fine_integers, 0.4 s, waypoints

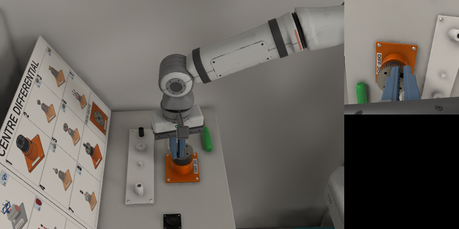R 593 -15 79, 0 0 -100, 98 22 0, 6. Base. Camera 595 675 794, 1 -76 -65, -100 0 -2
59325,-1504,7887,19657,24491,24,604,0,0,0

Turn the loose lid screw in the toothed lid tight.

59817,-1592,7861,27109,15855,11,28,5,0,0
